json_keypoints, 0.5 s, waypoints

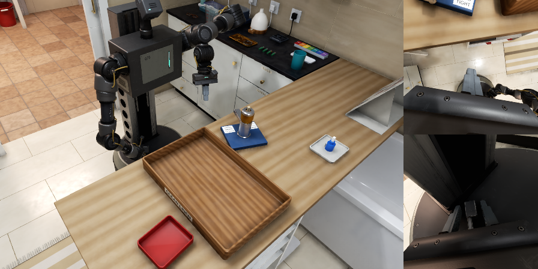R -9 -74 282, -61 54 -58, 67 75 0, 44. L 489 10 926, 29 -15 -95, -46 -89 0, 0. Base. Camera 1269 -842 1728, -51 54 -67, 70 71 5
{"right": {"points": [63.5, -138.8, 351.5, -30.6, -97.9, 281.6, 12.0, -50.1, 281.5]}, "left": {"points": [454.3, 28.0, 1039.8, 484.3, 1.3, 926.3, 493.5, 19.1, 926.3]}, "base": [0.0, 0.0, 0.000]}

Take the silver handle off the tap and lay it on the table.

{"right": {"points": [63.3, -138.4, 343.6, -30.6, -97.7, 273.4, 11.9, -49.9, 273.3]}, "left": {"points": [454.4, 28.1, 1039.6, 484.2, 1.3, 926.0, 493.5, 19.0, 926.0]}}
